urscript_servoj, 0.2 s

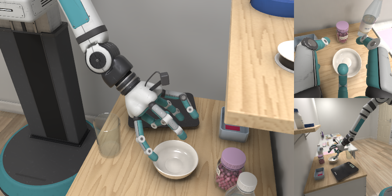R joints -62 60 85 145 18 -11, 385 712 112, 19 75 -63, 44 -64 -63, 96, tips 0 -65 147, 63 -20 147, 48 67 146, 12 -17 93, -78 -25 147. Torso joints 772. Camera 888 777 614, -76 -20 -62, -25 97 -1
servoj([-1.0835, 1.0461, 1.4847, 2.5226, 0.3202, -0.1835])
rq_move(99)
set_thumb([0.000, -0.065, 0.147])
set_index([0.063, -0.020, 0.147])
set_middle([0.048, 0.067, 0.146])
set_ring([0.012, -0.017, 0.093])
set_little([-0.078, -0.025, 0.147])
set_torso([0.772])

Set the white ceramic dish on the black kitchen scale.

servoj([-1.0714, 1.0826, 1.4237, 2.4497, 0.3056, -0.1180])
set_thumb([0.000, -0.066, 0.146])
set_index([0.062, -0.021, 0.146])
set_middle([0.049, 0.067, 0.146])
set_ring([0.013, -0.018, 0.094])
set_little([-0.078, -0.026, 0.146])
